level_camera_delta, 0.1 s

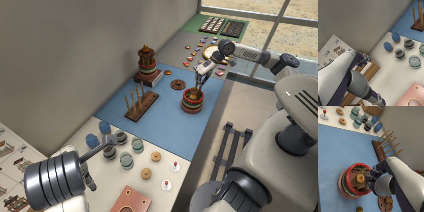R 226 616 726, -1 100 0, -95 -1 -30, 0, tips 15 43 124, 24 55 125, 6 51 124, -10 40 61, -21 40 55. L -229 462 179, 0 100 0, 68 0 -73, 96, tips 15 12 123, 21 -106 124, 4 -106 125, -13 -107 122, -28 -104 102. Base. Camera 792, -2 74 67, 100 3 0

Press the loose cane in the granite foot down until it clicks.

R501514501500500499500t500506498i499496499m500500500r500500498l500500499 L499500502500500500500 B500500500
